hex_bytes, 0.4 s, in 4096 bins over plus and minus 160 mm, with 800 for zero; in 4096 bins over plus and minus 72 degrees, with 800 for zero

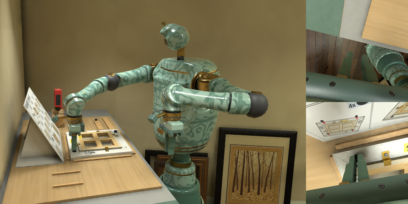R -339 514 1237, -1 100 -1, -34 0 94, 5. L 83 405 992, 0 100 0, -36 0 93, 21. Base. Camera 1450, 1 22 98, 100 -5 0

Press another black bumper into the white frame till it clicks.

7FF802782800800800EF6800800800800800800CFB800800800
